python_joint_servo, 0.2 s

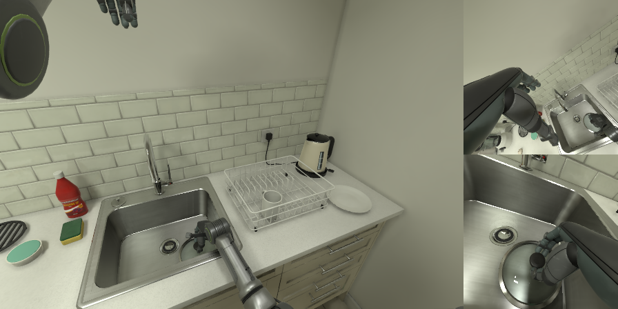R joints 26 -4 77 -1 -61 24, 737 -116 60, 5 27 -96, 98 -18 0, 34, tips 18 28 148, 29 80 149, 8 79 149, -12 48 78, -25 47 70. L joints 121 8 35 14 -116 25, 710 -23 894, 0 0 -100, -100 0 0, 114, tips 18 13 147, 25 -124 148, 5 -124 149, -15 -125 145, -33 -123 122. Torso joints 827. Camera 142 -35 842, 81 -33 -49, -37 -93 0
right.servo_j([0.455, -0.069, 1.339, -0.025, -1.069, 0.425])
right.gripper.move(0.034)
right.move_thumb(0.018, 0.028, 0.148)
right.move_index(0.029, 0.080, 0.149)
right.move_middle(0.008, 0.079, 0.149)
right.move_ring(-0.012, 0.048, 0.078)
right.move_little(-0.025, 0.047, 0.070)
left.servo_j([2.120, 0.147, 0.615, 0.240, -2.018, 0.444])
left.gripper.move(0.114)
left.move_thumb(0.018, 0.013, 0.147)
left.move_index(0.025, -0.124, 0.148)
left.move_middle(0.005, -0.124, 0.149)
left.move_ring(-0.015, -0.125, 0.145)
left.move_little(-0.033, -0.123, 0.122)
torso.move(0.827)

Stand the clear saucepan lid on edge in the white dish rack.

right.servo_j([0.457, -0.069, 1.340, -0.025, -1.073, 0.426])
right.gripper.move(0.017)
right.move_thumb(0.021, 0.061, 0.138)
right.move_index(0.026, 0.065, 0.145)
right.move_middle(0.007, 0.067, 0.144)
right.move_ring(-0.012, 0.048, 0.075)
right.move_little(-0.024, 0.046, 0.068)
